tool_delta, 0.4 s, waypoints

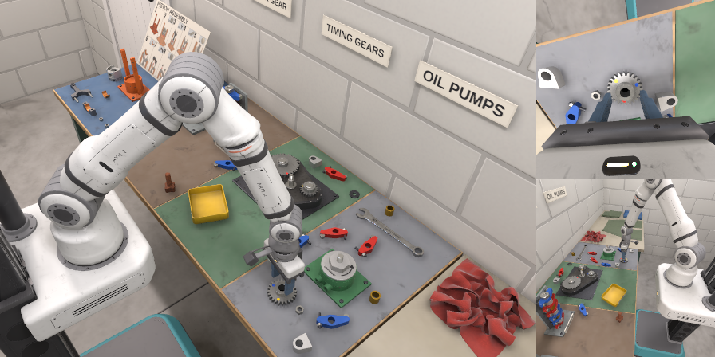R 47 954 649, 0 100 0, -52 0 85, 50. Base. Camera 1009, 1 68 73, 100 -1 0

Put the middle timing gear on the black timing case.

R498498529500500500500
